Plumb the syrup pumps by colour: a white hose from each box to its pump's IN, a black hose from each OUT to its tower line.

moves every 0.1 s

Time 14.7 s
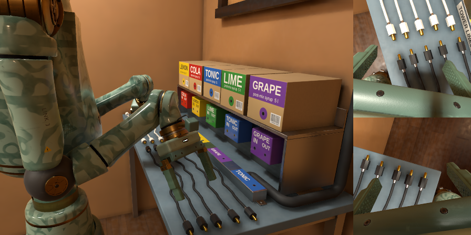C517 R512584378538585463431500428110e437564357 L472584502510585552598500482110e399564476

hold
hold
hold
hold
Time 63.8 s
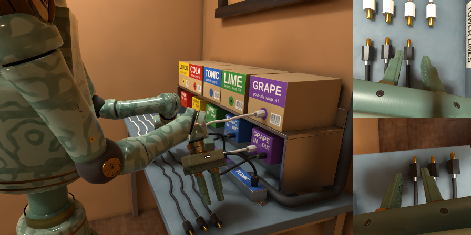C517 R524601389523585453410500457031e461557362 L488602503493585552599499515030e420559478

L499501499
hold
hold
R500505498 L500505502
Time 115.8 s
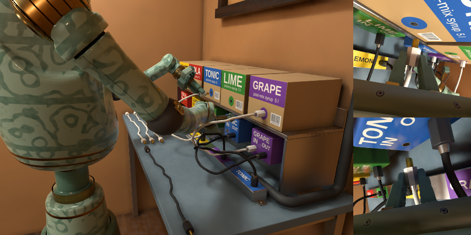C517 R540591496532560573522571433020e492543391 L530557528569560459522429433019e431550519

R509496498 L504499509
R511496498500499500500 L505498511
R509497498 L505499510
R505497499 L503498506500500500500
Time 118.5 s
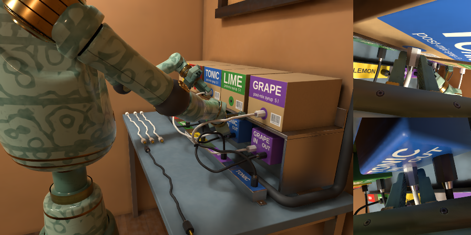C517 R549590497531560573523570433020e498534399 L537557533567561459522430432019e442544522

R506498503501501499500 L507500502500498498500
R500498500501500499500 L500499500499499499500
R499498500 L499499500
L500499500500499499500
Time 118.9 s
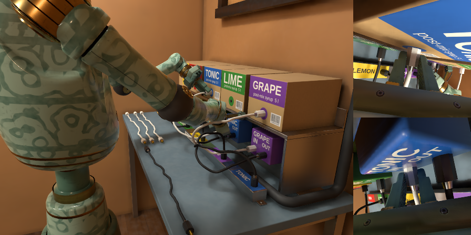C517 R549590497531560573523570433020e498536395 L537557533568561458522429433019e440545522

R501498499501500500500
hold
hold
R500498499501500500511 L500499499500500500511
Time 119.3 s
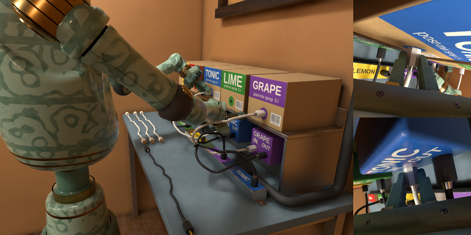C517 R549590497531560574523571433022e498536396 L537557533568561459522429433019e440545522

hold
R500500499
L500500500
hold
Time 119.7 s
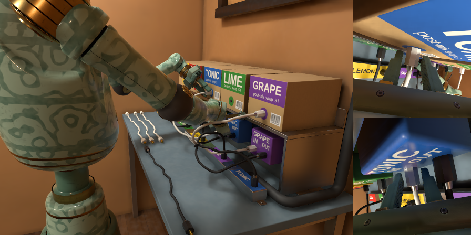C517 R549590497531559574523571433031e498536395 L537557533568561459522429433030e440545522

Re503496499
Re506494499
Re507493498
R499495496 L496497502500499500500
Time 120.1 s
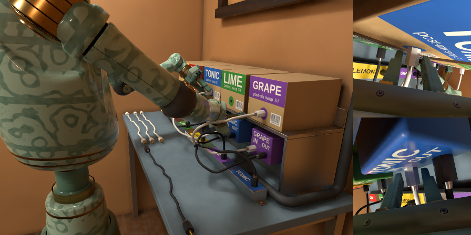C517 R549590497531559574523571433031e500534395 L537557533568561459522429433030e440545522

R498488491499501500500 L492492506
R496477486498502500500 L487488508501498501500
R496465482497505501500 L484487508502495502500e489502505
R498455482496507502500 L483490506502493503500
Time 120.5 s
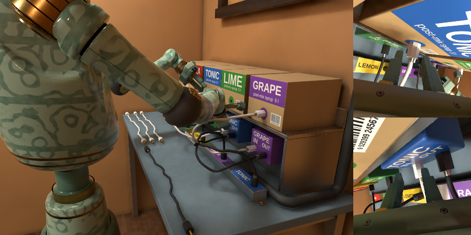C517 R548580491534562571520569431031e502536385 L532553537569562463526431433030e436545524

R498450485495509502500 L483494503503492505500
R495452487494510502500 L481497501503490506500
R490459486494511503500 L479498499504489506500
R479472485493513504500 L474499497504488506500
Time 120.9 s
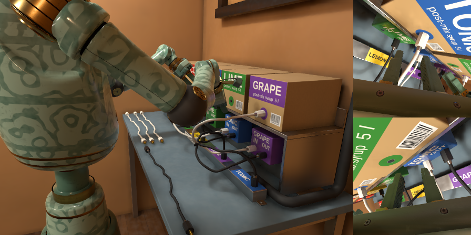C517 R544559484542569559504563422031e504534382 L523551537568570478543438435030e428547525

R469485484492514504500 L468500494504486507500e474507499
R462495484491515503500 L463500492505486508500e473507498
R457500483490516504500 L461500492505485508500
R454501483490516504500 L460501491505485508500
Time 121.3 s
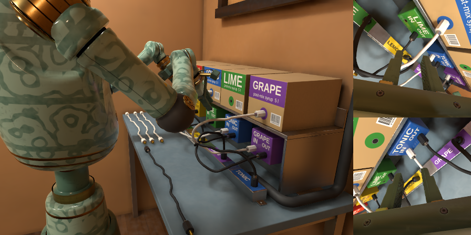C517 R528557476549578539483552417031e498540386 L507551534562578498564448443030e416550525

R455501483490516504500 L460502491505485509500e475499504
R457503481490516504500 L462503490505485509500e479498503
R461505478491515504500 L464505489505486508500e481497503
R469509470492513503500e454522509 L470510486504487507500e486501498
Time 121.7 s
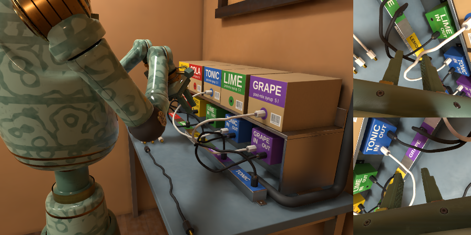C517 R511559467551585517461540417031e481549395 L491553529551584517580460455030e406550526

R481513461492511503500e465520493 L478516484503489507500e492505492
R491518454493510503500 L485521481503491506500
R496521450494509503500e467519477 L489524479503492505500
R496522447494509503500e463518475 L489525478503492505500
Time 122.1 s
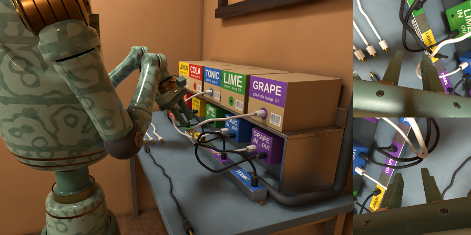C517 R508565450549587504449533420031e467557388 L485561522542587526588468464030e402553521

R496522447494508502500e463515475 L488524479503492505500
R497522448494508502500e465511474 L489524479503492505500
R498522448494508502500e467508475 L489525479502492505500
R498521448494508503500e468506475 L489524479502492504500
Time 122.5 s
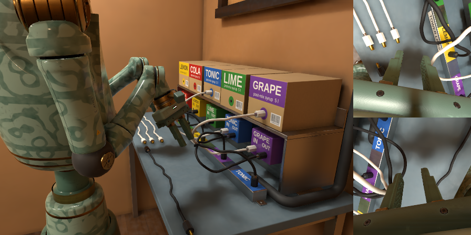C517 R507575424546588490438524426031e452563376 L479573512531589535594477476030e401558511

R497522448494509503500e469504476 L489525478503492504500
R497521447495509502500e472501474 L489525478503492505500
R498521448495508502500e480500470 L489524478503492505500e496508468
R498521447494508502500e488499466 L489524478503491504500e494508461
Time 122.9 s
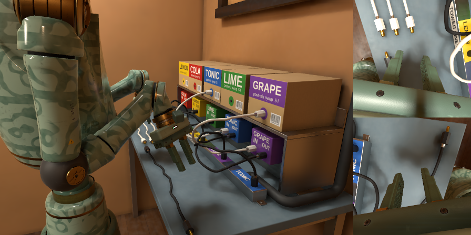C517 R507585401541589478428517433031e441563365 L475584503520589542598484487030e399561500

R498520448494509502500e492497465 L489524478502491504500e493506459
R498520456494510502500 L490524482503491505500e496504462
R497522466494511503500 L491524487503490506500e501502466
R497523478493512504500 L493524493504488506500e506501468
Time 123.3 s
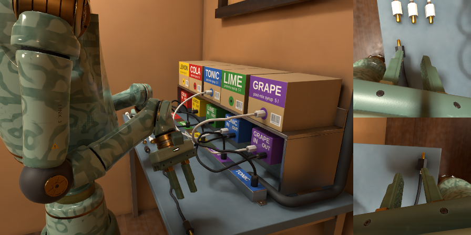C517 R506594384533588465418508444031e438562353 L470595496506588548600492502030e397563483

R498523488492513503500e494502522 L495523498504487507500e510500470
R498518495493512502500e493503528 L497519499504489506500e512500477
R497513499495508502500e496502523 L498513500503492504500
R498506501497504501500 L498507500501496502500
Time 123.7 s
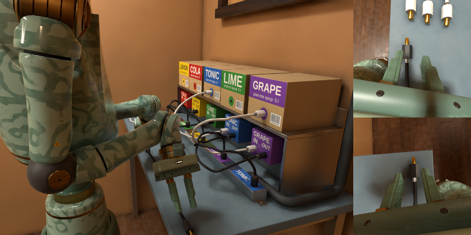C517 R505602382523585453410500456031e436563362 L469602495492585552599500516030e402563473

R499502501
L500500500500500500500
hold
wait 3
R501499499 L500500501
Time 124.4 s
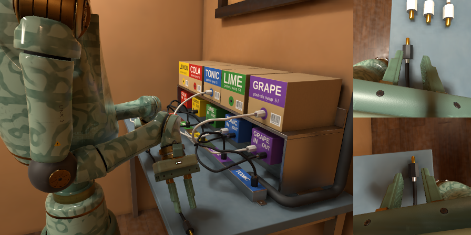C517 R505602382523585452410500457031e436563363 L469602495491585552599500516030e402563473

hold
hold
R501505498 L498504501500499500500
R501511496500501500500 L497510503500497500500
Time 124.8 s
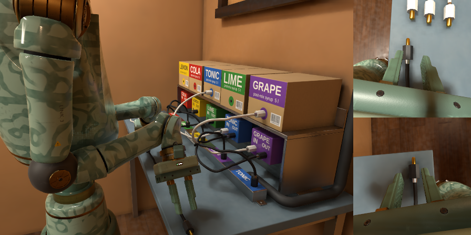C517 R505602381523585452410500457031e436563363 L469603496491585552599500517030e402563473

R502517495 L495516505500496500500
R502520494 L495518505500497500500
R502518495501500501500 L496517504500498500500
R501514497 L498513503
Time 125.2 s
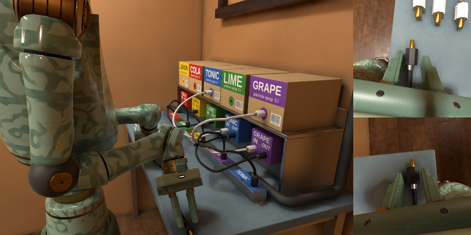C517 R506610379522585452409500458031e438563359 L467611498488585552598500522030e401563476

R500509498 L499509502
R500505499 L500506501
hold
hold
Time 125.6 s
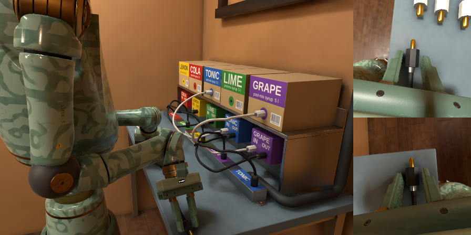C517 R506613379522585452409500458031e439563358 L467614498488585552598500522030e401563477

R500500500500500500469 L500499500500500500469
hold
L500500500
hold
R500499500 L500499500
